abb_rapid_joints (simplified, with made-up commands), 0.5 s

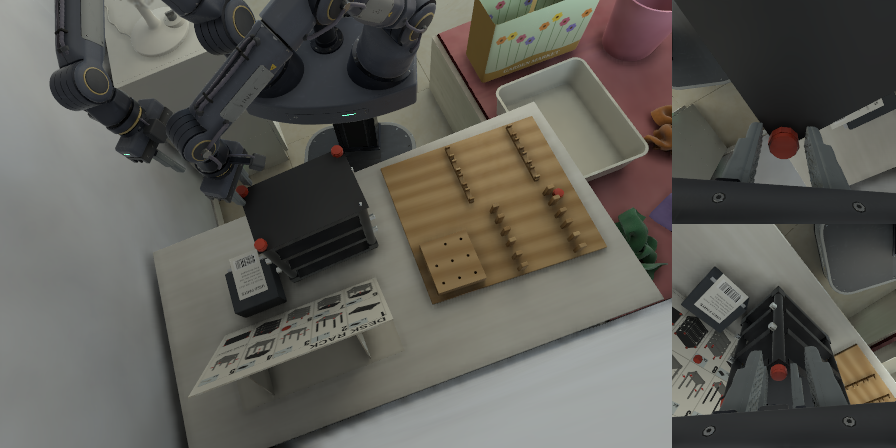R joints 12 5 8 102 -4 69 -79, 404 -247 382, 7 28 -96, -97 24 0, 36. L joints -45 55 -2 68 -13 72 -52, 445 -144 299, 0 0 -100, 98 -21 0, 36. Torso joints 580. Base. Camera 815 207 1092, -34 -17 -93, -4 99 -17
T_ROB_R: MoveAbsJ [11.9,4.8,8.4,101.9,-4.3,69.0,-78.8], v10, fine, tool0;
T_ROB_R: g_MoveTo 35.7;
T_ROB_L: MoveAbsJ [-45.3,54.8,-1.7,68.5,-13.5,71.5,-52.2], v10, fine, tool0;
T_ROB_L: g_MoveTo 36.4;
Set_torso [580.5];
Set_base [0.0,0.0,0.0];

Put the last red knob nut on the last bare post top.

T_ROB_R: MoveAbsJ [7.1,12.9,13.8,97.8,-13.4,73.7,-99.1], v80, fine, tool0;
T_ROB_R: g_MoveTo 39.7;
T_ROB_L: MoveAbsJ [-45.0,46.9,-3.9,71.5,-11.2,75.5,-44.2], v150, fine, tool0;
T_ROB_L: g_MoveTo 40.4;
